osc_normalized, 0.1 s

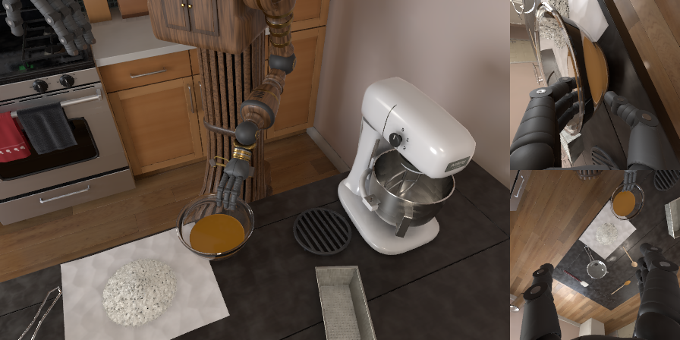R 666 21 673, 0 0 -100, 0 100 0, 126, tips 0 -75 145, 23 74 147, 0 74 147, -23 74 147. L 452 245 69, 77 5 -64, -64 -4 -77, 29, tips 0 24 144, 23 -23 146, 0 -23 146, -23 -23 146. Camera 1125 613 961, -66 -27 -70, -38 93 0

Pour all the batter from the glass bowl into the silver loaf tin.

[0.000, 0.000, 0.000, 0.000, 0.000, 0.000, -1.00, 0.000, 0.000, 0.000, 0.000, 0.000, 0.000, 0.000, 0.000, 0.000, 0.000, 0.000, 0.000, 0.018, 0.002, -0.039, 0.000, 0.000, 0.000, 0.64, 0.000, -0.012, 0.000, 0.000, 0.013, 0.000, 0.000, 0.013, 0.000, 0.000, 0.013, 0.000]
